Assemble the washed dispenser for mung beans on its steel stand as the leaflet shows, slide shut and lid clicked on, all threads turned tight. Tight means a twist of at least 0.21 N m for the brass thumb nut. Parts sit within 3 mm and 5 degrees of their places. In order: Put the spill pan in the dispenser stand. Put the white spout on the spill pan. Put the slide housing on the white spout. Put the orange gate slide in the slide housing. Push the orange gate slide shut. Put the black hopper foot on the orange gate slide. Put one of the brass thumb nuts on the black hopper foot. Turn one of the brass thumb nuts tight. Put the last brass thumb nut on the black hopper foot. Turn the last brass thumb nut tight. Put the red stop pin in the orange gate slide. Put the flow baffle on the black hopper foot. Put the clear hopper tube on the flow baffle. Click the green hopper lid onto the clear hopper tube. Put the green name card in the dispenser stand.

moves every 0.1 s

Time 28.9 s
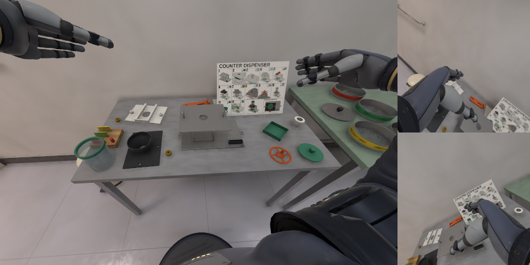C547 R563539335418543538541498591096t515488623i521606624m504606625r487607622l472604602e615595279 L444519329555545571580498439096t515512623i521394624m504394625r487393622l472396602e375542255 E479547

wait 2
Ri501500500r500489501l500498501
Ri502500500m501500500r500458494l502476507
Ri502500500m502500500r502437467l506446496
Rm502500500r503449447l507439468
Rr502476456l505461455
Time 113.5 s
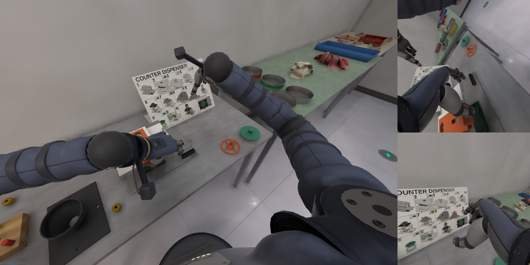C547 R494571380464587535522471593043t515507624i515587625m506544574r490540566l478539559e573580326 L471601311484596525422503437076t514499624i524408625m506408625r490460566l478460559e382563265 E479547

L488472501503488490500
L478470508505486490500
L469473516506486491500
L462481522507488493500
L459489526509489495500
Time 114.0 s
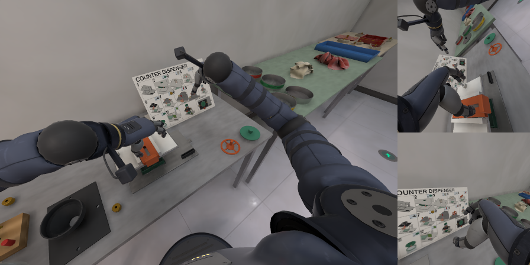C547 R494571380464587535522471593043t515507624i515587625m506544574r490540566l478539559e573580326 L458587317494595532442522422076t515499624i524408625m506408625r490460566l478460559e373561252 E479547

L458495528510490496500e484505470
L458499528510491497500
L462502525509492498500
L468503521508494498500
L476503516507496499500
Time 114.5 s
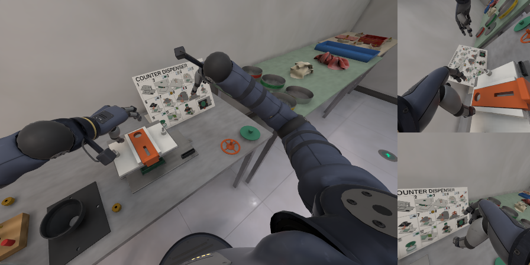C547 R494571380464587535522471593043t515507624i515587625m506544574r490540566l478539559e573580326 L436586332493588546456539419076t515499624i524408625m506408625r490460566l478460559e367565239 E479547

L483502512505497500500
L492501506
L498500502501499500500
hold
hold
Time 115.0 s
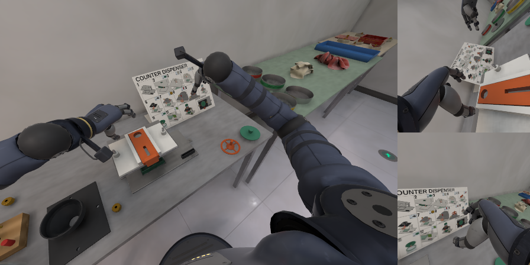C547 R494571380464587535522471593043t515507624i515587625m506544574r490540566l478539559e573580326 L432587335491586550459543420076t515499624i524408625m506408625r490460566l478460559e367567237 E479547

hold
hold
hold
L501500500
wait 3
R500498500e500497500 L500498500e500496499
R500492500e500492500 L500492500e500490499
R500484500e500484500 L500484499e500484500
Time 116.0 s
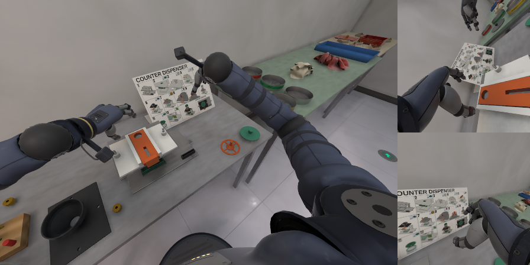C547 R494571380464587535522471593043t515507624i515587625m506544574r490540566l478539559e573580326 L432587335491586550459543420076t515499624i524408625m506408625r490460566l478460559e367567237 E479547

R500478499e499479501 L500478499e500479500
R500475499e499478501 L500475500e500477501
R500476500e499479501 L500476500e500478501
R500479500e500480500 L500479500e500480500
R500479500e500480500 L500480500e500480500
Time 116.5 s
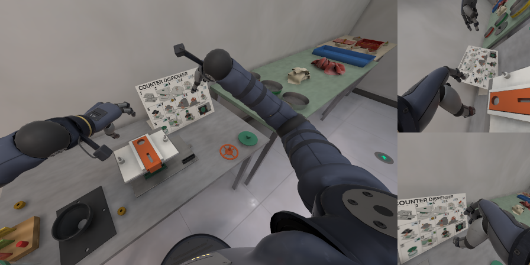C547 R494569380464587535522471593043t515507624i515587625m506544574r490540566l478539559e573580326 L432585335491586550459543420076t515499624i524408625m506408625r490460566l478460559e367566238 E479547

R500480500e500480500 L500480500e500480500
R500481500e501481500 L500481500e500481500
R500484500e501482499 L500484500e500483500
R500489500e502485498 L501489500e500486499
hold
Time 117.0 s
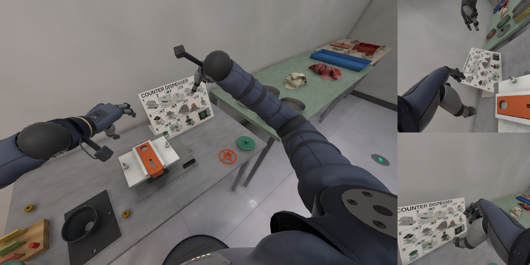C547 R494571380464587535522471593043t515507624i515587625m506544574r490540566l478539559e573580326 L432587335491586550459543419076t515499624i524408625m506408625r490460566l478460559e367567237 E479547

hold
hold
hold
hold
L500499499t500501500i500499500
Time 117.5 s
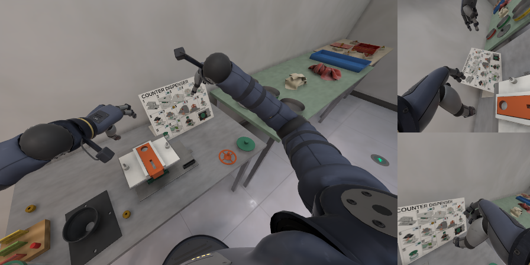C547 R494571380464587535522471593043t515507624i515587625m506544574r490540566l478539559e573581326 L432587335491586550459543420076t515499624i524408625m506408625r490460566l478460559e367567237 E479547

Lt500508499i500490497m500495499r500500503l500501501
Lt499520495i499477491m500483495r499496520l501501512
Lt499530489i497472488m499475491r496465546l498487536
Lt500529484i497476487m498469485r495428542l493447542
Lt499518488i498483489r497417516l490419515
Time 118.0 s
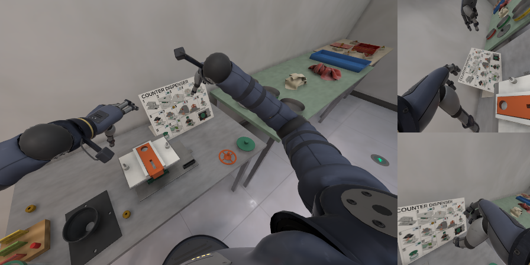C547 R494571380464587535522471593043t515507624i515587625m506544574r490540566l478539559e573581326 L432587335491586550459543420096t514532612i521377612m505377614r486411617l474431604e367567237 E479547

Lt500508492m499487492r501447496l492429488
Lt501503496r502479492l497463479
Lr501490494l500490490
L498502497499499500500t501496504i500505505m500506505r500500502l502501502
L494507491497497499500m500506505r500502503l502502503
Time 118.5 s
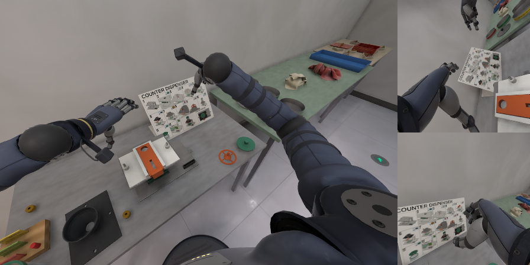C547 R494571380464587535522471593043t515507624i515587625m506544574r490540566l478539559e573581326 L431588334491587549460542419096t515535609i521372610m504372611r487373608l470378587e367567237 E479547

L489514484495494499500t500496504i500506505m500506505
L482522477493490499500t500496502i500503501m500501500l501502502
L478526473491488498500t500494504i500506503m500503501
L475528471490487499500t500498502i500501501m500501501
L475529470490487499500t500497501i500503502m500502501
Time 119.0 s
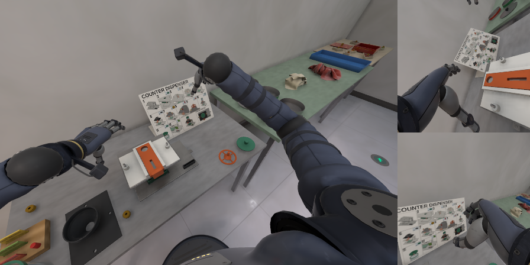C547 R494571380464587535522471593043t515507624i515587625m506544574r490540566l478539559e573581326 L420601320485593533479530407096t515528614i521379614m504377614r487376610l472382592e364569226 E479547

L475530470490486500500t500504497i500498499m500499500
L475530470491485501500t500501499
L476530469491485501500m500499500
L477530468492485501500
L478530467493485502500e499498481
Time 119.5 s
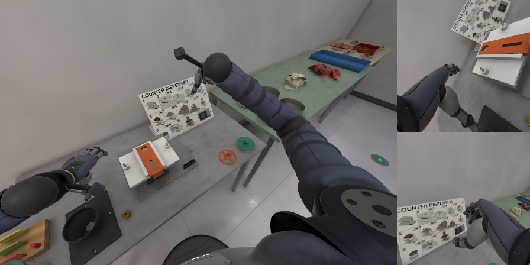C547 R494571380464587535522471593043t515507624i515587625m506544574r490540566l478539559e573581326 L406618302478597513507514401096t515529613i521377613m504376614r487376610l472382592e363570213 E479547

L479530466493485503500
L481529466494484503500
L483530465495484503500
L484531466496484503500
L486530468497485504500
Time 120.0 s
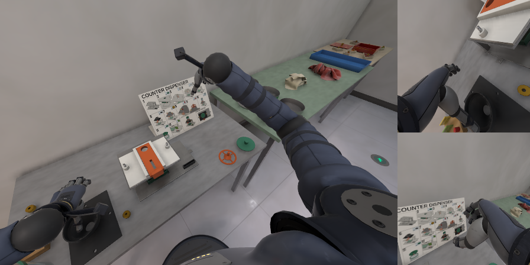C547 R494571380464587535522471593043t515507624i515587625m506544574r490540566l478539559e573581326 L396635282472596496535507407096t515529613i521377613m504376614r487376610l472382591e364571204 E479547

L488527473498487504500
L492523479498489503500
L495519487499492502500
L497513494499495502500
L499506498499497501500
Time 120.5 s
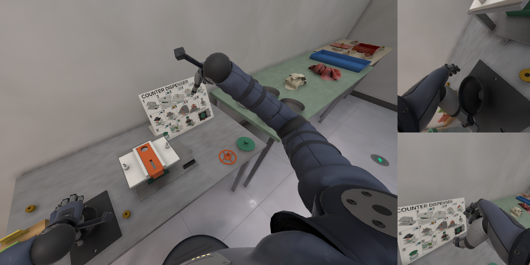C547 R494571380464587535522471593043t515507624i515587625m506544574r490540566l478539559e573581326 L393645274469594489550507413096t515529613i521377613m504376614r487376610l471382591e365575203 E479547

hold
hold
hold
L499502500
L499504500
L499505500
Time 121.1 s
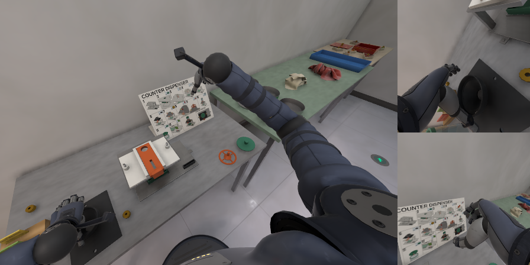C547 R494571380464587535522471593043t515507624i515587625m506544574r490540566l478539559e573581326 L393647274469594489550506414096t515529613i521377613m504376614r487376610l471382591e365576203 E479547

L499505500500501501500
L499505499
L499505499
L499505500
L499506500
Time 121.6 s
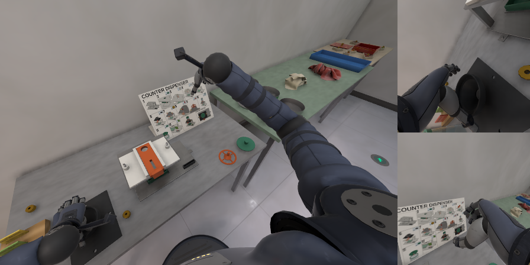C547 R494571380464587535522471593043t515507624i515587625m506544574r490540566l478539559e573581326 L392649273468594489549507413096t515529613i521377613m504376614r487376610l471381591e365577204 E479547

L499506499
L500505499
L500505500
L499505500
L499505500
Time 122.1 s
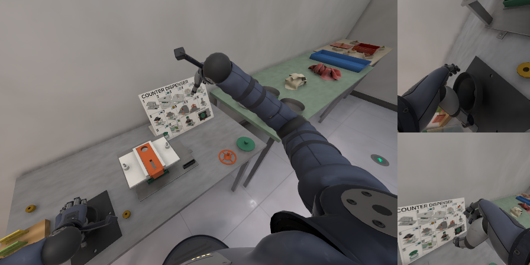C547 R494571380464587535522471593043t515507624i515587625m506544574r490540566l478539559e573581326 L391653273468594489549507413096t515529613i521377613m504376614r487376610l471381591e366578204 E479547

L499505500
L499505499
L499505499
hold
L500501500
L500501500
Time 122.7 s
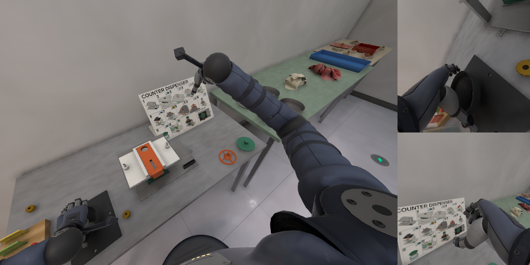C547 R494571380464587535522471593043t515507624i515587625m506544574r490540566l478539559e573581326 L391655273468594489549507413096t515530612i521377613m504376614r487376610l471381591e366579204 E479547

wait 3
L499500500
hold
hold
Lt500502499i500502502m500503502r500502502l500503503
Li500505504m500505504r500505504l500505505
Lm500505504r500505504l500505505
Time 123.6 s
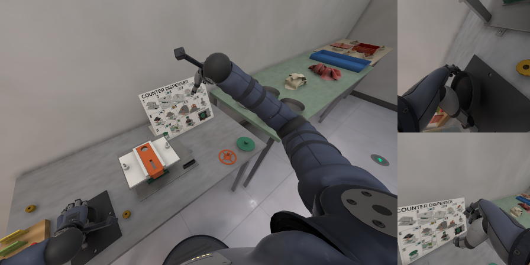C547 R494571380464587535522471593043t515507624i515587625m506544574r490540566l478539559e573581326 L391655273468594489549507413096t515532611i521380616m504380617r487379613l471385594e366579204 E479547

Li500506504m500505504r500506504l500505504
L500500500i500506504m500506504r500506504l500505504
Li500506503m500506503r500506503l500504503
Li500506503m500506503r500505503l500505503
Li500505503m500506503r500505503l501506504
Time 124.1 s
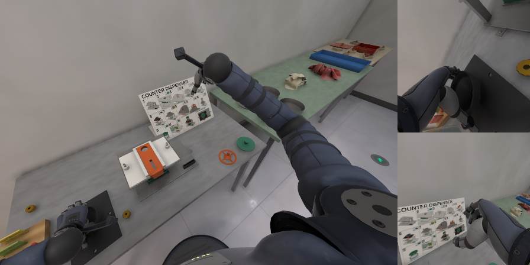C547 R494571380464587535522471593043t515507624i515587625m506544574r490540566l478539559e573581326 L391655273468594489549507413096t515532611i521388620m504389622r487388618l472393600e366579204 E479547

Li500499500
Lm500505502r500505503
Lm500505501r500505502l500503502
Lm499500500r500505501l500503502
Lt500490505i500508503m500502500l500501500
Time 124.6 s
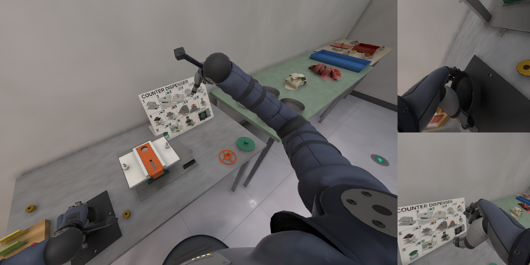C547 R494571380464587535522471593043t515507624i515587625m506544574r490540566l478539559e573581326 L391655273468594489549507413096t515532611i521387620m504392624r488395622l472398604e366579204 E479547

Lt501478511i500516505m500507501r500501500
L500499500t501467513i500522506m500513502l500498499
L500493500500501500500t501472509i500520504m500513501
L499484501500504500500t501472506i499524506m500519501r500504500l499500500
L499470506501509500500t499472505i499524506r500505500
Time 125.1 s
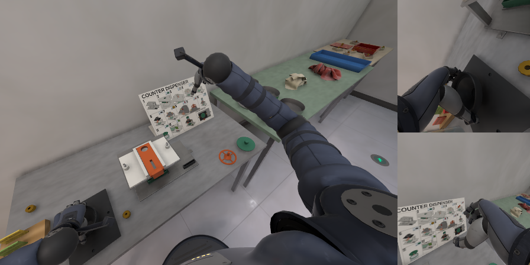C547 R494571380464587535522471593043t515507624i515587625m506544574r490540566l478539559e574581326 L391652273468594489547506412096t518515621i521393622m504394625r488396621l472398604e366577202 E479547

L500458511501514500500i499524506
L501453516500517500500t496475504i499527506m501520501r500506501
L501453522500518500500
L503456527500518500500t495475504r501506501
L506458530501519500500t494476504i498528506
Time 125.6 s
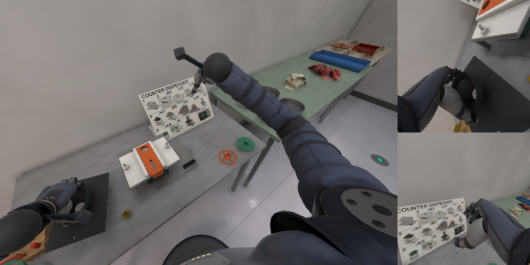C547 R494571380464587535522471593043t515507624i515587625m506544574r490540566l478539559e574581326 L392626285466594501514506401096t518516621i522392623m504395625r487399621l472400605e364565197 E479547

R501500500 L510461531501519500500e497490509
L514465531500518500500
L519469531500518500500t494477504r501506501
L524473530500519500500
L529477530501519500500
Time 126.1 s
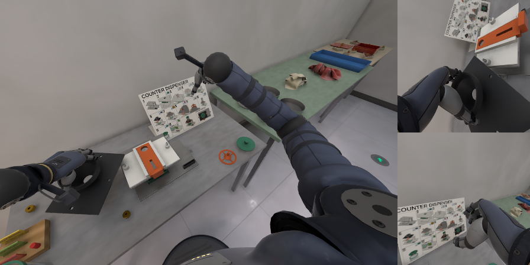C547 R494571380464587535522471593043t515507624i515587625m506544574r490540566l478539559e574580326 L402609303469594513478506403096t516518621i522392623m504395625r487399621l472400605e362563207 E479547

L535480529501519500500t494477504m502520501
L539484528500518500500
L540488527500518500500
L540492526501519499500e508501539
L540495525501519499500
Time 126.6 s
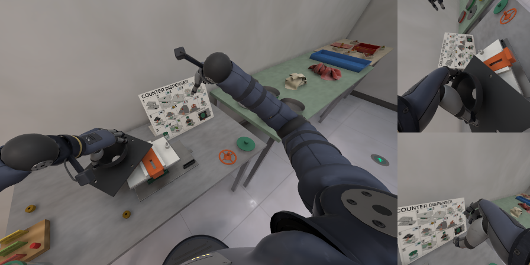C547 R494571380464587535522471593043t515507624i515587625m506544574r490540566l478539559e574580326 L423603319476594524445507417096t516519621i522391623m504395626r487398621l472400605e364565229 E479547

L538498523500518500500t495477504i497529506m502522501r501508502
L534502521500518500500
L529505519501519499500
L524508516501518499500i498530506r501507501
L516511512500516500500
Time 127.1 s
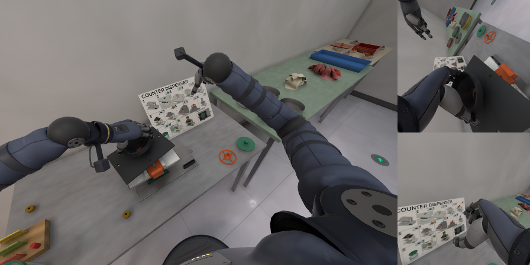C547 R494571380464587535522471593043t515507624i515587625m506544574r490540566l478539559e574580326 L440606330485594530420507441096t516519621i522391623m505395626r488398622l472400605e370568245 E479547

L510513508500514500500
L505512504501511500500
L502510501501509500500
L501505499
L500502499
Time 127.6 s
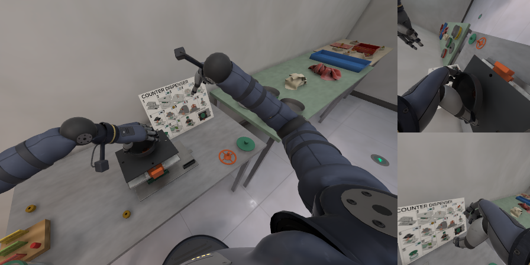C547 R494571380464587535522471593043t515507624i515587625m506544574r490540566l478539559e573581326 L442610332490594533411506454096t516519621i522391623m505395626r488398622l472400605e372570248 E479547

L499502500500500499500
Lt496476504i497529506r501507502
hold
hold
L500503499t497476504r501505501
L500505498501501500500
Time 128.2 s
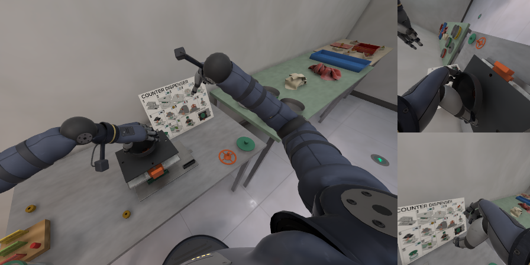C547 R494571380464587535522471593043t515507624i515587625m506544574r490540566l478539559e573581326 L442611332489594532411506454096t515518621i521391623m505394626r488398623l472400605e372570248 E479547

L500507498
L499508498500500500500
L499509499e498500497
L498510499501500498500
L498511499
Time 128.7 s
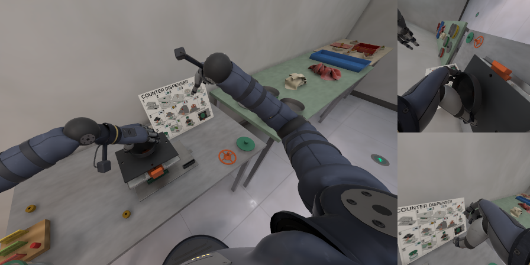C547 R494571380464587535522471593043t515507624i515587625m506544574r490540566l478539559e573581326 L442612332486594531411502455096t513518621i521390623m505394626r488397623l472400605e372569250 E479547

L498513499t502477504m500522500
L498515499t502483503i497526506m500521500r501505501
L498500501500500500500t504474505i500522506m499513500r500502500
hold
Lt500475504i499523506m500514500
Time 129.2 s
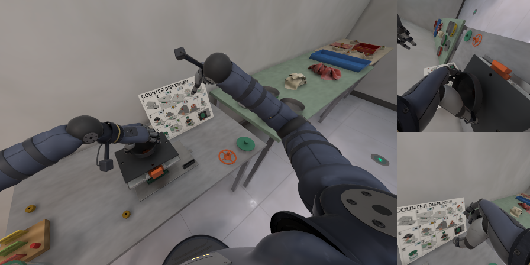C547 R494571380464587535522472593043t515507624i515587625m506544574r490540566l478539559e573580326 L442612332483594530411499454096t517516621i522389622m505394626r488397622l472400605e373568250 E479547

Lt495473503i498525506r500503501
L500497499t493473503m500515500r500504501
Lt492473503i499527507m500517501r501505501
Lt492473503i499529507m500519501
L501501500t491471503
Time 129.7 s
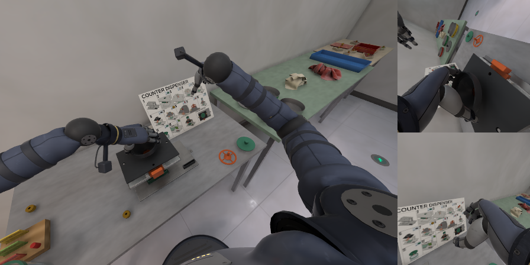C547 R494571380464587535522471593043t515507624i515587625m506544574r490540566l478539559e573580326 L442612332485594531411501454096t516515622i522388621m505391625r488395622l472400605e373569249 E479547

L501503500501500499500
L501504500
L500504501t491471503m501519501r502506501
L500505501501501499500
L501505501501501498500
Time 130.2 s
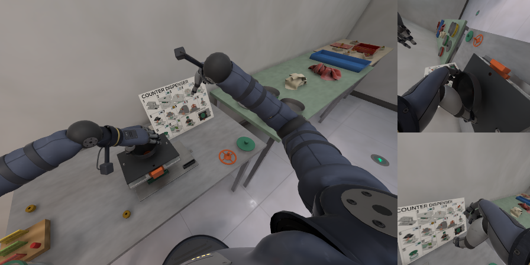C547 R494571380464587535522471593043t515507624i515587625m506544574r490540566l478539559e573580326 L442614332486594532411502454096t514515622i521389622m505392625r488395622l472400605e373570249 E479547

L501507500t491471503
L500508500
L500510500
L500512501501502497500
L499500501500501499500
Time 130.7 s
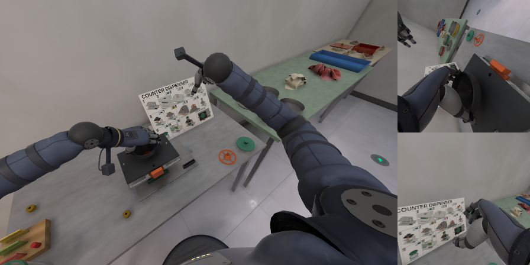C547 R494571380464586535522471593043t515507624i515587625m506544574r490540566l478539559e573581327 L442615332486594532412503452096t510515621i521389622m505392625r488395622l472400605e373571250 E479547

Lt506468504i499527507m499517501r500505501
hold
Lt502468504
Lt499470503i498529507r500506501
Lt497470503
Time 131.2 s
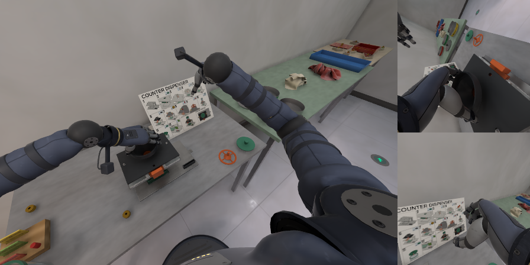C547 R494571380464587535522471593043t515507624i515587625m506544574r490540566l478539559e573580326 L442614332485594531412501453096t515514622i522387621m505392625r487395622l472400605e373570250 E479547

L500500501501501497500
L500495501t495470503i499528507m500518501r501506501
L500492500502501498500
L501493500t492469503m501518501r502506501
hold
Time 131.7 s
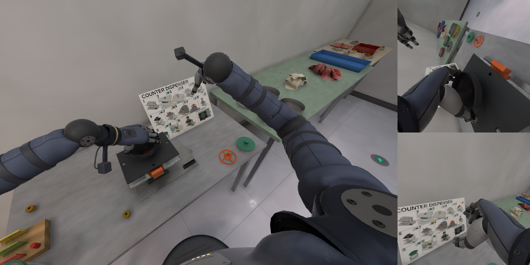C547 R494571380464587535522471593043t515507624i515587625m506544574r490540566l478539559e574580326 L442613331487594532411503454096t516515622i522388622m505392625r488395622l472400605e373570249 E479547

Lt490469503
hold
Lt489469503
L501499501
L502502501500501501500
L502504501500501502500t489469503i499528507m501517501r502506501
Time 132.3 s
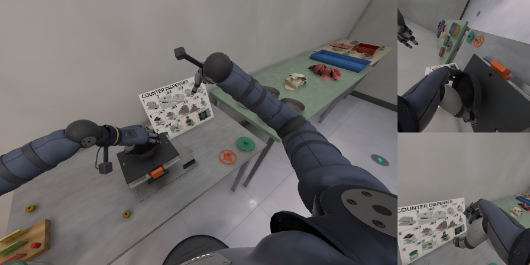C547 R494571380464587535522471593043t515507624i515587625m506544574r490540566l478539559e574580326 L442613332487594531412503453096t514515622i522389622m505392625r488395622l472400605e373570249 E479547

L501505501501501502500
L501505501501501502500t489469503
L501505501
hold
Lt489468503
hold
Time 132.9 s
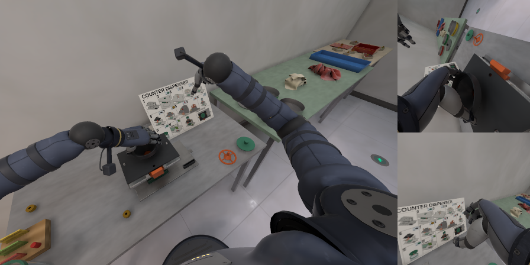C547 R494571380464587535522471593043t515507624i515587625m506544574r490540566l478539559e573581326 L442615332484593532412501452096t512516621i522389622m506392625r488395621l472400605e373571250 E479547

hold
hold
L499503501500501501500
hold
L500503501
hold
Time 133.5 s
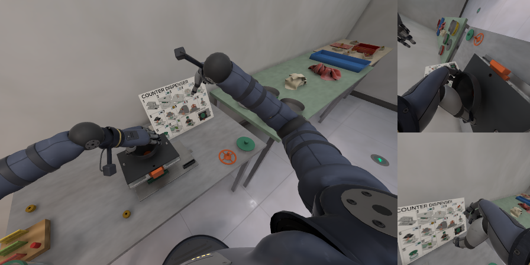C547 R494571380464587535522471593043t515507624i515587625m506544574r490540566l478539559e573581326 L442615332484593532413502452096t511516621i522389622m506392625r488395621l472400605e373571250 E479547

hold
hold
L500502502500501501500
L500499502
L500497501501502502500
L500495501
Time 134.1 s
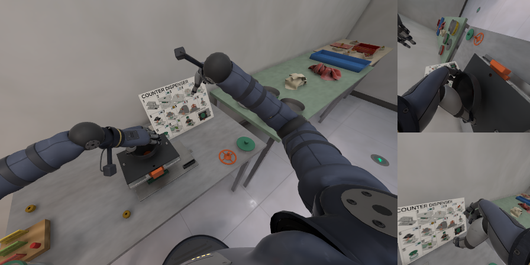C547 R494571380464587535522471593043t515507624i515587625m506544574r490540566l478539559e574580326 L443614331483593532413501452096t511516621i522389622m506392625r489395621l472400605e373571250 E479547

L500495501
L500495501
L500497501
L500499501
L500501501
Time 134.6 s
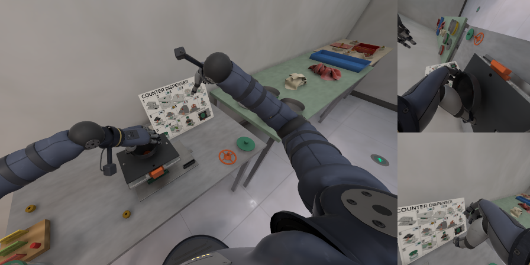C547 R494571380464587535522471593043t515507624i515587625m506544574r490540566l478539559e573580326 L443614332483593532413501451096t511516621i522389622m506392625r489395621l472400605e373571250 E479547

L500502501
L500503501
L500504501
L500505501
L499505501
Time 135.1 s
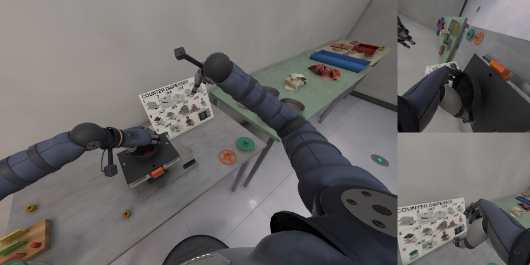C547 R494571380464587535522471593043t515507624i515587625m506544574r490540566l478539559e574581327 L443615332483593533413501451096t511516621i522389622m506392625r489395621l472400605e373571250 E479547

L499505502
hold
L500505502499501501500
hold
hold
L499502502
